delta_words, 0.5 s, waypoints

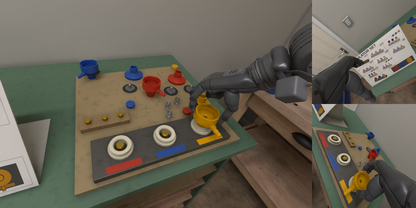R 156 259 261, 0 100 1, -79 0 61, 53, tips 14 11 124, 24 79 125, 6 79 125, -10 43 55, -22 42 51. L -450 13 -38, 0 100 0, 36 0 -93, 96, tips 15 12 123, 21 -106 124, 4 -106 125, -13 -107 122, -28 -104 102. Base. Head -22 30. Camera 346, 6 68 73, 100 -9 0

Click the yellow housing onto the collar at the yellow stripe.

R right 1 up 1 tipaway 0 open 3t500499500i500501500m500501500r500500500l500500500 L away 2 tipaway 0 E501500
